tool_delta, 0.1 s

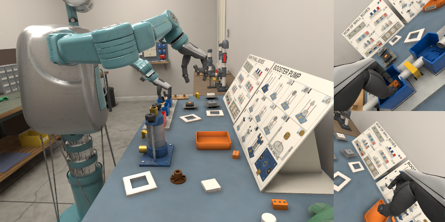R 100 149 815, 0 100 0, 98 0 22, 33, tips 15 13 124, 15 80 125, 6 44 74. L -33 341 1213, -1 100 -2, -99 0 11, 6, tips 15 -31 125, 16 -60 126, 7 -44 69. Base. Camera 382, -2 31 95, 100 7 0

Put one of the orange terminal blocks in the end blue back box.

R500500500t500500500m500500500 L500500501500500500501t500501500i500498500m500500500 B500500500
